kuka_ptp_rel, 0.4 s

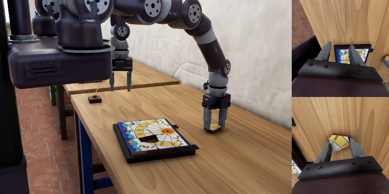R joints -10 93 -9 56 0 40 105, 576 -97 25, 0 0 -100, 100 -8 0, 59. L joints -8 10 60 107 -1 4 -108, 298 157 145, -1 0 -100, 89 -45 -1, 56. Torso joints 887. Base. Camera -136 -828 431, 47 84 -29, 87 -49 1

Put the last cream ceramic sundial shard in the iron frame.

R: PTP_REL {A1 -0.49, A2 -9.83, A3 2.15, A4 11.74, A5 -0.67, A6 -4.02, A7 -6.77}
R: GRIP(46.2)
L: PTP_REL {A1 13.34, A2 -0.64, A3 4.18, A4 -2.77, A5 7.57, A6 -1.10, A7 6.03}
L: GRIP(40.3)
SET_torso({t1 -4.9})
